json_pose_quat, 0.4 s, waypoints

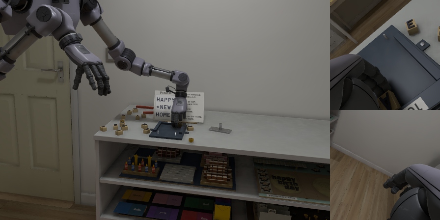R 430 -247 345, 0 0 -100, 100 0 0, 96, tips 15 -12 123, 26 105 124, 5 106 125, -16 106 122, -40 102 103. L 413 497 31, -4 21 -98, -22 95 21, 35, tips 15 -21 124, 23 -72 125, 5 -71 126, -12 -42 57, -28 -39 51. Base. Camera 1063 -1073 558, -40 88 -26, 90 42 4
{"right": {"position": [0.430, -0.247, 0.345], "rotation": [0.001, 0.707, 0.707, 0.002], "gripper": 0.096, "thumb": [0.015, -0.012, 0.123], "index": [0.026, 0.105, 0.124], "middle": [0.005, 0.106, 0.125], "ring": [-0.016, 0.106, 0.122], "little": [-0.040, 0.102, 0.103]}, "left": {"position": [0.413, 0.497, 0.031], "rotation": [0.010, 0.112, -0.988, -0.107], "gripper": 0.035, "thumb": [0.015, -0.021, 0.124], "index": [0.023, -0.072, 0.125], "middle": [0.005, -0.071, 0.126], "ring": [-0.012, -0.042, 0.057], "little": [-0.028, -0.039, 0.051]}, "base": [0.000, 0.000, 0.000]}

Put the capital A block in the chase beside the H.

{"right": {"position": [0.430, -0.247, 0.344]}, "left": {"position": [0.414, 0.495, 0.037], "thumb": [0.015, -0.022, 0.124], "index": [0.023, -0.073, 0.125], "middle": [0.005, -0.073, 0.125], "ring": [-0.012, -0.041, 0.059], "little": [-0.028, -0.038, 0.053]}}
